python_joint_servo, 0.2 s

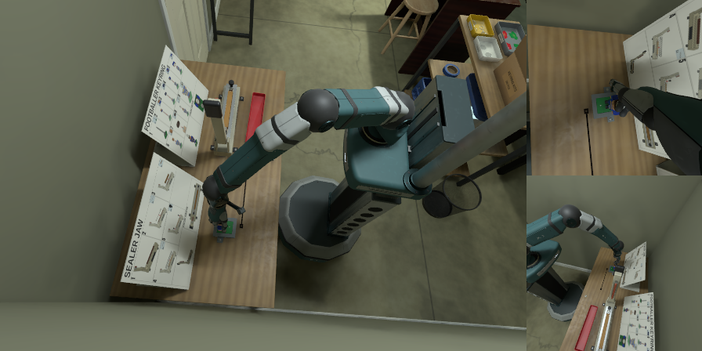R joints -33 58 79 42 -13, 510 296 975, -42 -43 -80, 56 57 -60, 0, tips 64 96 80, 22 80 105, 6 84 111. Torso joints 816. Base. Camera 422 592 1987, -1 -41 -91, -99 -15 7
arm.servo_j([-0.568, 1.015, 1.385, 0.740, -0.228])
arm.gripper.move(0.000)
arm.move_thumb(0.064, 0.096, 0.080)
arm.move_index(0.022, 0.080, 0.105)
arm.move_middle(0.006, 0.084, 0.111)
torso.move(0.816)
base.move(0.000, 0.000, 0.000)

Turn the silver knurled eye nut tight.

arm.servo_j([-0.568, 1.016, 1.382, 0.743, -0.245])
arm.move_index(0.021, 0.079, 0.105)
arm.move_middle(0.006, 0.087, 0.111)
